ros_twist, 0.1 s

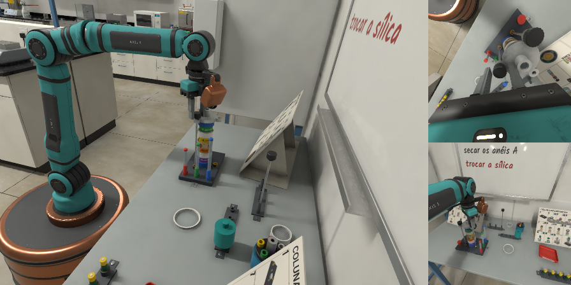R 673 -39 246, 0 1 -100, 65 76 1, 36. Camera 855 -831 588, -12 87 -49, 98 18 7

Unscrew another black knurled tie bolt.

twist: {linear: {x: -0.003, y: -0.004, z: 0.003}, angular: {x: 0.02, y: 0.01, z: -2.07}}
gripper: {position: 0.036}
